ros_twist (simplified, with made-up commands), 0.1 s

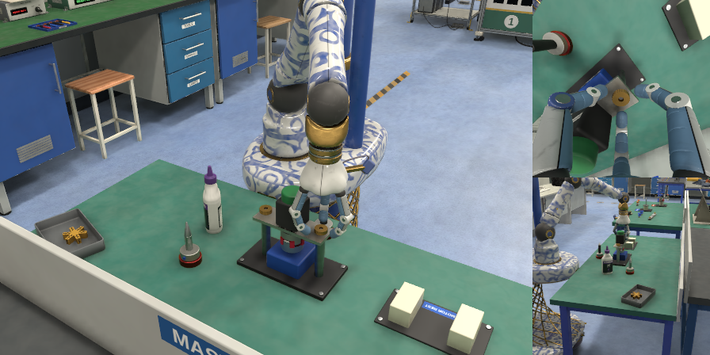R 448 310 136, 0 0 -100, 94 35 0, 44, tips 0 -30 147, 26 15 147, -26 16 147. Base. Camera 1182 668 715, -72 -48 -50, -55 84 -1

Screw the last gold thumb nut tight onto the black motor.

twist: {linear: {x: -0.005, y: 0.001, z: 0.057}, angular: {x: 0.00, y: 0.00, z: 0.55}}
gripper: {position: 0.044}
thumb: {thumb_x: 0.000, thumb_y: 0.000, thumb_z: 0.000}
index: {index_x: 0.000, index_y: 0.000, index_z: 0.000}
middle: {middle_x: 0.000, middle_y: 0.000, middle_z: 0.000}
cmd_vel: {linear: {x: 0.000, y: 0.000}, angular: {z: 0.00}}
